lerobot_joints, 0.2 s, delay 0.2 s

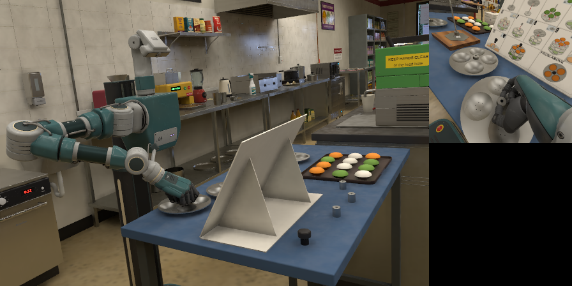R joints 74 95 -98 138 -102 30 -151, 340 -182 12, -15 38 -91, 93 36 0, 7, tips 18 30 106, 18 62 108, 6 44 71, -10 41 63, -21 39 57. Torso joints 632. Base. Camera 1125 -1084 440, -57 80 -20, 82 56 -9
{"j1.pos": 74.3, "j2.pos": 95.5, "j3.pos": -98.2, "j4.pos": 138.2, "j5.pos": -101.9, "j6.pos": 30.4, "j7.pos": -151.5, "grip.pos": 7, "thumb_x.pos": 17.7, "thumb_y.pos": 30.4, "thumb_z.pos": 106.1, "index_x.pos": 18.4, "index_y.pos": 61.7, "index_z.pos": 107.9, "middle_x.pos": 5.9, "middle_y.pos": 43.6, "middle_z.pos": 71.3, "ring_x.pos": -9.6, "ring_y.pos": 40.6, "ring_z.pos": 63.4, "little_x.pos": -20.9, "little_y.pos": 39.1, "little_z.pos": 57.2, "t1.pos": 632.0, "forward.pos": 0.0, "left.pos": 0.0, "turn_left.pos": 0.0}

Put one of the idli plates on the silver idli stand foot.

{"j1.pos": 76.5, "j2.pos": 97.2, "j3.pos": -94.2, "j4.pos": 139.8, "j5.pos": -96.2, "j6.pos": 34.6, "j7.pos": -153.0, "grip.pos": 0, "thumb_x.pos": 18.6, "thumb_y.pos": 39.3, "thumb_z.pos": 102.1, "index_x.pos": 20.0, "index_y.pos": 51.2, "index_z.pos": 103.0, "middle_x.pos": 6.5, "middle_y.pos": 43.6, "middle_z.pos": 66.3, "ring_x.pos": -9.5, "ring_y.pos": 40.6, "ring_z.pos": 58.6, "little_x.pos": -20.2, "little_y.pos": 40.1, "little_z.pos": 54.5, "t1.pos": 632.1, "forward.pos": 0.0, "left.pos": 0.0, "turn_left.pos": 0.0}
